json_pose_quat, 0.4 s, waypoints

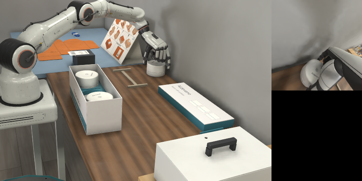R 810 275 60, 0 0 -100, 64 -77 0, 84, tips 21 -6 177, 21 138 178, 9 62 105, -14 57 94, -31 55 85. Base. Camera 13 -1253 655, 37 84 -41, 92 -39 5
{"arm": {"position": [0.810, 0.275, 0.060], "rotation": [0.001, -0.940, -0.342, 0.001], "gripper": 0.084, "thumb": [0.021, -0.006, 0.177], "index": [0.021, 0.138, 0.178], "middle": [0.009, 0.062, 0.105], "ring": [-0.014, 0.057, 0.094], "little": [-0.031, 0.055, 0.085]}, "base": [0.000, 0.000, 0.000]}

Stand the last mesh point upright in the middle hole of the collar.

{"arm": {"position": [0.809, 0.275, 0.058], "gripper": 0.075, "thumb": [0.021, 0.002, 0.177], "index": [0.021, 0.130, 0.178], "ring": [-0.014, 0.057, 0.093], "little": [-0.030, 0.055, 0.085]}}
